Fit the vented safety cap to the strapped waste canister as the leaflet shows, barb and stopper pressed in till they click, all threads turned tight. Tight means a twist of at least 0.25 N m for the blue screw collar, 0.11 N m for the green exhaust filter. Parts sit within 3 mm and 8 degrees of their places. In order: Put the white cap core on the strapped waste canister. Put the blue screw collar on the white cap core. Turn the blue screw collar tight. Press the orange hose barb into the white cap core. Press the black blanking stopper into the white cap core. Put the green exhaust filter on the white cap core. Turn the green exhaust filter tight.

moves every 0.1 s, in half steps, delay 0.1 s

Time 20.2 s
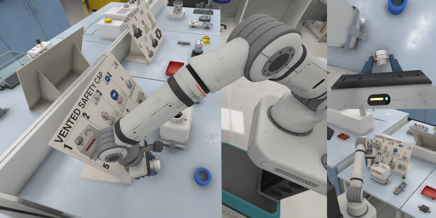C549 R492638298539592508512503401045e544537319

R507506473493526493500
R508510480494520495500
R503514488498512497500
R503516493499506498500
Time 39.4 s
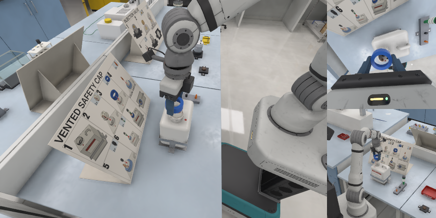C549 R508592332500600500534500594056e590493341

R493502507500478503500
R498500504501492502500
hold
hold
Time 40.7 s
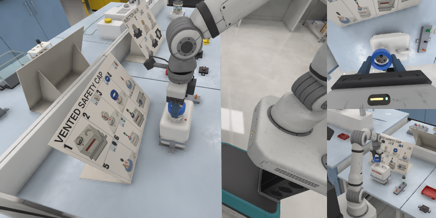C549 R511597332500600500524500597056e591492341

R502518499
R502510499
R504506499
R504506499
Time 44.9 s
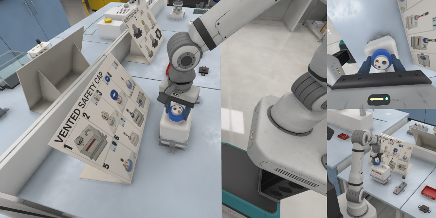C549 R512604332500600500421499561056e588494341

R500494497500608500500
R500494497500570500500
R500494497500528500500
hold
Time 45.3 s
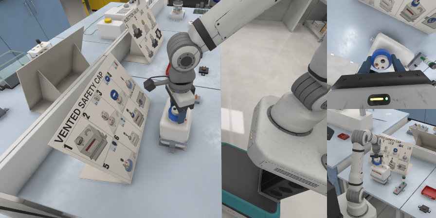C549 R512604332500600501469499595056e588494340

R500494497497502500500
hold
hold
R500494497500500500511
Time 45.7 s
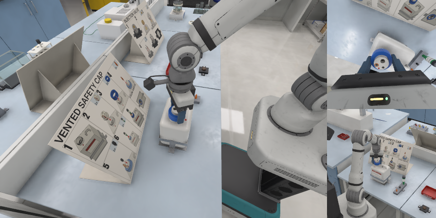C549 R512604332500600500471500596056e588494340

hold
hold
hold
R500500500499492498500
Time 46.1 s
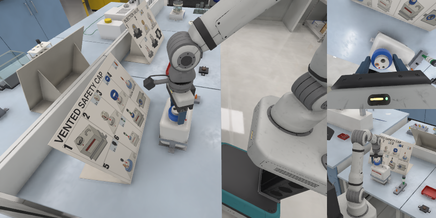C549 R512603332500600501471499596067e588493340

R498502501499456498500
R500502500498418501500
R500502500498396501500
R501500502500392500500
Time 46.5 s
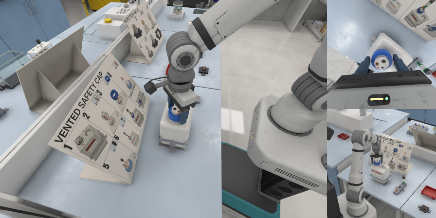C549 R511604332500600500444500583067e588494340

R501500502500390500500
R500500500500390500500
R500500500500390500500
R500502500499392498500
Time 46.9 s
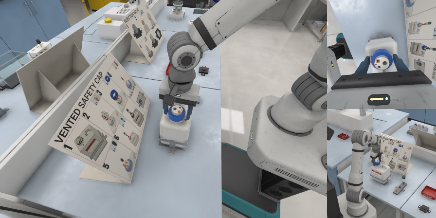C549 R512604332500600500402500519067e588493341

R500502500499392498500
R500500500500392500500
R502498499500390500500
R502498499500390500500
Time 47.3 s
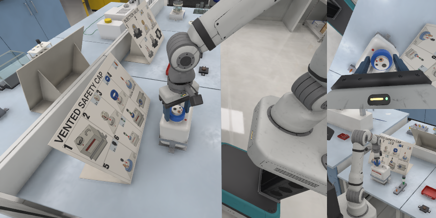C549 R511604332500600500417500444067e588494340

R500500500500390500500
R500500500500392500500
R501500502500392500500
R501500502499390498500
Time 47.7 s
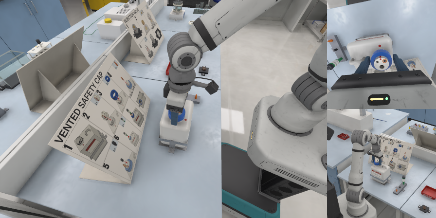C549 R512604332500600500481500402067e588494340

R500500500499390498500
R500500500500392500500
R500500500500392500500
R500498500500390500500
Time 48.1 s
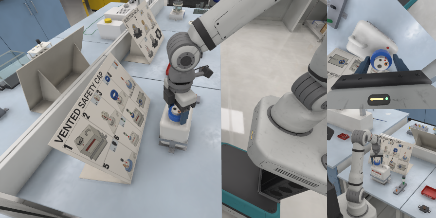C549 R512604332500600500556500417067e588494341

R500500500500390500500
R500500500500392500500
R500500500500392500500
R500500500500390500500
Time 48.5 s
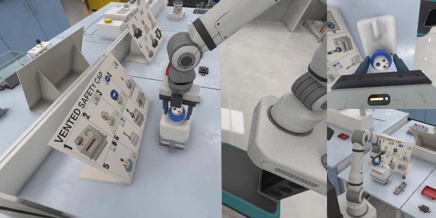C549 R512604332500600500598500481067e588494340

R500500500500390500500
R500498500499392498500
R500498500499392498500
R500500500498398501500
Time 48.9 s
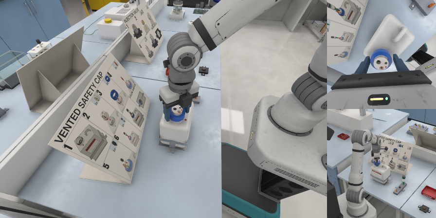C549 R512604332501600500577499564067e588494341

R500500500498434501500
R500500500500474500500
R500500500
R502500499500500500485
